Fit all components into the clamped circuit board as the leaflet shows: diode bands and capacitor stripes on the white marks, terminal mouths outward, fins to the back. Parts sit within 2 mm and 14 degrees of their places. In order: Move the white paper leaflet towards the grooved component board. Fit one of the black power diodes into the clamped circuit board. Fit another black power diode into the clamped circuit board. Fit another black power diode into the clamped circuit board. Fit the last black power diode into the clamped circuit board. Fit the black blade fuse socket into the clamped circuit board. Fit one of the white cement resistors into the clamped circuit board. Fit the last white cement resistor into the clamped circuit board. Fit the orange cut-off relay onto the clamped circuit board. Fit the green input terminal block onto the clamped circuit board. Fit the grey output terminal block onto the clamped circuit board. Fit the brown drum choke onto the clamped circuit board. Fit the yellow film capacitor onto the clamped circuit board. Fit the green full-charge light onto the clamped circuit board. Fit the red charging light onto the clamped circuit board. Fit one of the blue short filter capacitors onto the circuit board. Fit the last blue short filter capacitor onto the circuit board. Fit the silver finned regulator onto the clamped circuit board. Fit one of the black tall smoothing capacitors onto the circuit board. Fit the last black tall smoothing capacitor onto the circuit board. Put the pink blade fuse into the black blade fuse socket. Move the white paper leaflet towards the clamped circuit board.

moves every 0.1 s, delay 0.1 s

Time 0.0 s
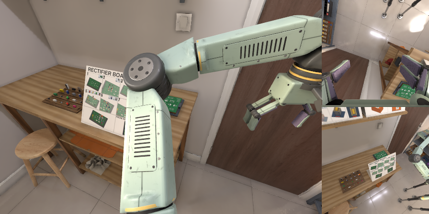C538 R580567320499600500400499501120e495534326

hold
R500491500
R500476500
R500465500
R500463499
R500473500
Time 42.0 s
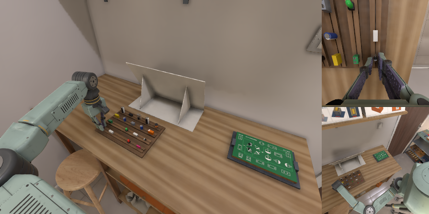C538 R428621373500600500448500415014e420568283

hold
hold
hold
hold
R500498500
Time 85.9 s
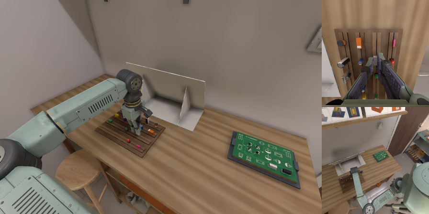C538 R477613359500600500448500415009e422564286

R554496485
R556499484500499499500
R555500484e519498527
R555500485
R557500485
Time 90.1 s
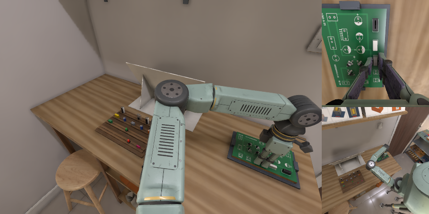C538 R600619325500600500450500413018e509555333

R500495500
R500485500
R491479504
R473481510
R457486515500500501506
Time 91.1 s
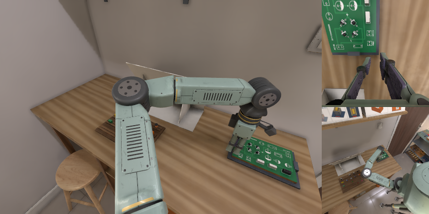C538 R570610335501600500450501414024e482551330

R447500519e454507484
R446500519
R446500519500501501500
R446500519
R448500519
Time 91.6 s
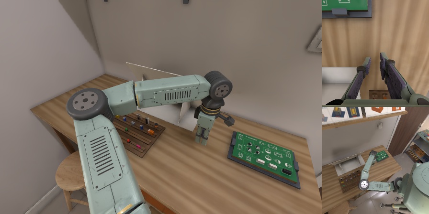C538 R542610345501600500449500414024e457555321

R447500519
R446501519
R446501519
R446501519
R447501519
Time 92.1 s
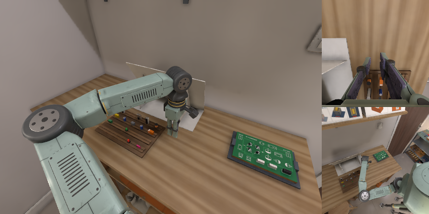C538 R514610355501600500449500414024e439558308

R449503518
R455507515500501501500
R466511512
R479513508
R491510504
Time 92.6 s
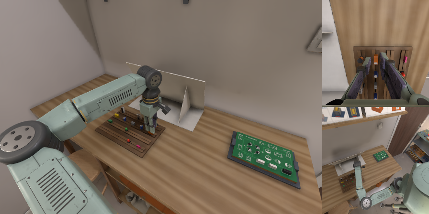C538 R491613363500600499448500415024e430562298

hold
R500501500
hold
hold
R501506500
R501511500
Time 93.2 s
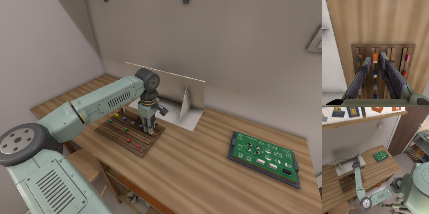C538 R490615363500600500448500415024e429563297

R500512500
R500509500
R500506499
R500503500
R500501500
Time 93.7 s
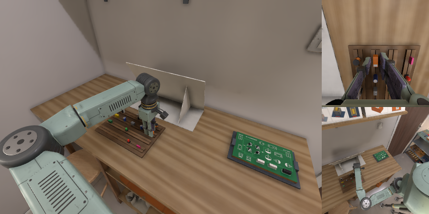C538 R490620363500600500448500415024e429566297

R500500500500500500476
R500500500
hold
hold
hold
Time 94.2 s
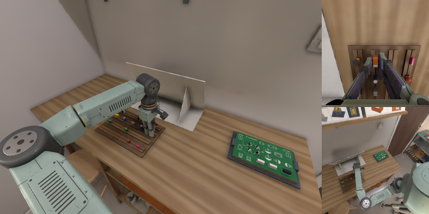C538 R490620363500600500448500415013e429566297

hold
hold
hold
hold
hold
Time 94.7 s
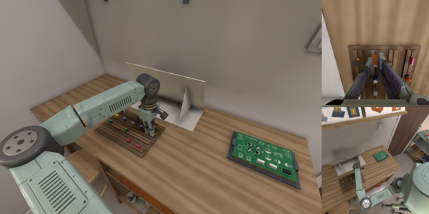C538 R490620363500600500448500415012e429566297

R500491500
R503481499
R516479494
R531484488
R544491484
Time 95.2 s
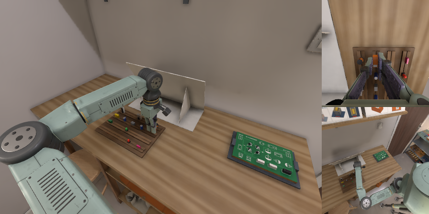C538 R494614362500600500448500415012e430563298

R549496483
R552498483500499499500
R553499484
R553500485
R552500486
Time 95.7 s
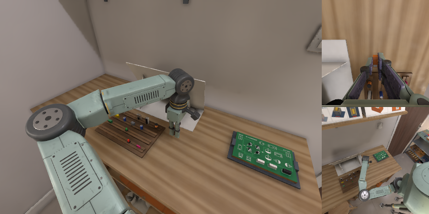C538 R520612353500600500449500414012e440558309

R554500486
R554500488e539498527
R554500489
R554500490
R554500491
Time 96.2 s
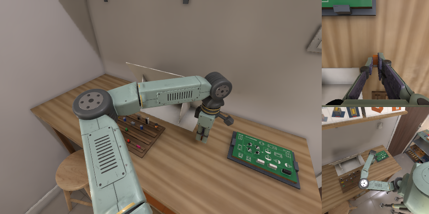C538 R549612346500600500449500414012e459556323

R554500492500499500500
R554500493
R555500494
R555500496
R555500496
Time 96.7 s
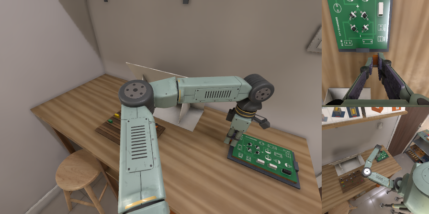C538 R574612343499600499450499414012e485554332

R555500497
R553500499
R554500500
R553500501
R550502501
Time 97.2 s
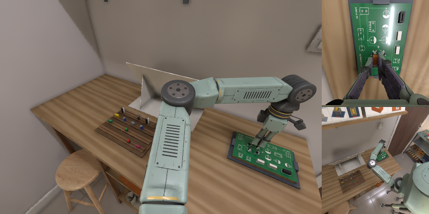C538 R606612342499600499450499414012e514555333

R542504502501499499500
R529508502
R516510502
R506507502
hold
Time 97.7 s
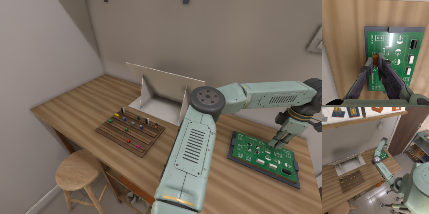C538 R622615342499600500450500413012e533558329

hold
hold
R500503501
R500505501
R500506500
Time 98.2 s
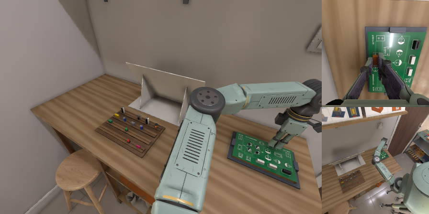C538 R623616343500600500450500413012e533558329

R500505500
R500503500
hold
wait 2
R500501500
R500503500
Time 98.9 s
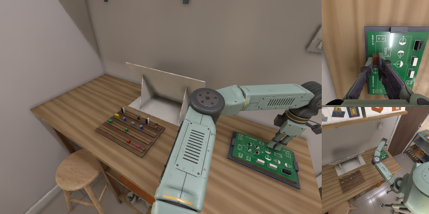C538 R623618342500600500450500413012e533559329

R500504500
R500503500
hold
R500502500
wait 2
R500502500500500500510
R500502500500500500509
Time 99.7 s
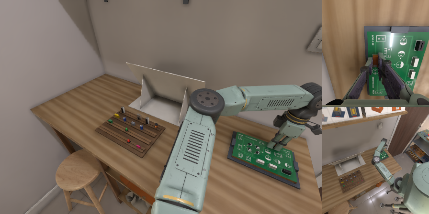C538 R623619343500600500450500413012e533560329

hold
hold
hold
hold
R500494500
R500484500
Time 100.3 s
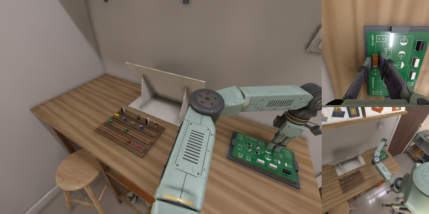C538 R623619342500600500450500413021e533560329

R496471500
R490459500
R477461499500500500503
R459478499
R446493500
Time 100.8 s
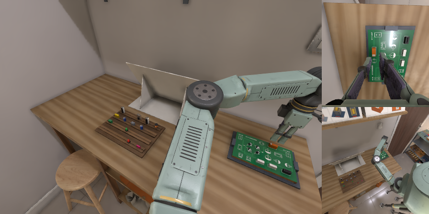C538 R618604342500600501450501413021e529552329

R443499501499501500500
R443500500
R442500501
R442501503
R441501504
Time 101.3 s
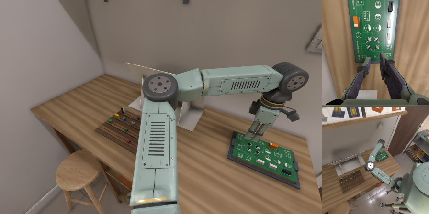C538 R589602342501600501449501414024e499550332

R441501504e446507492
R443501505e449508489
R442501507
R443501507
R442500508
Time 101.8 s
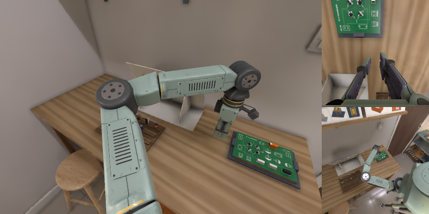C538 R562602344501600500450501414024e470552327

R443500509
R444500510
R444501511500501501500
R443501512
R444500513
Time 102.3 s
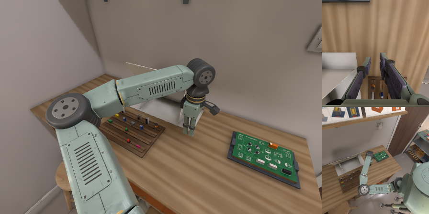C538 R529602350501600500449500414024e446555314

R444500514e471492468
R444500515e475489468
R445500516
R445500517
R446500517
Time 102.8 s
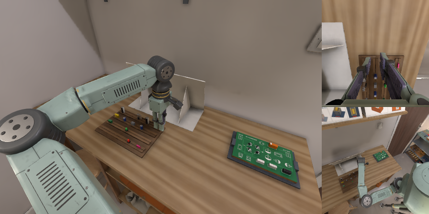C538 R499602357500600500449500414024e432555298

R446500518
R446500519
R448501520
R448502521
R448504521
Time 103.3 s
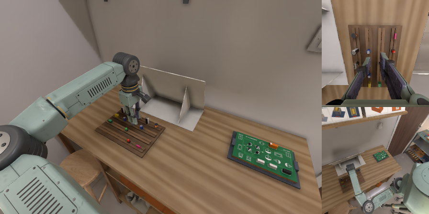C538 R471602367501600499449500414024e426558290

R447506522
R448510523501501501500
R453516522
R461522520
R473524515
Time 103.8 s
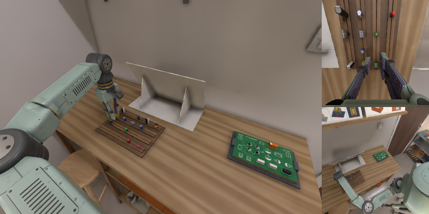C538 R443606378501600499448500415024e425561291

R487522508
R495516503
hold
hold
R501500501
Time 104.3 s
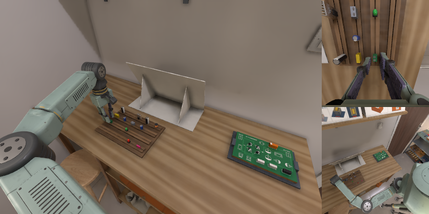C538 R436615382500600500448500415024e426566293

hold
R501504500
R501510500
R500513500
R500511500
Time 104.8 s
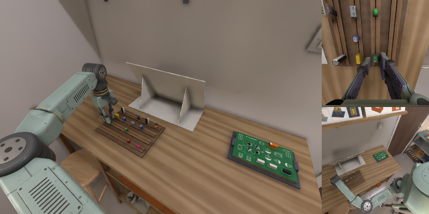C538 R436617382500600500448500415024e426566293

R500506500
hold
R500501500
R500501500500500500476
R500500500
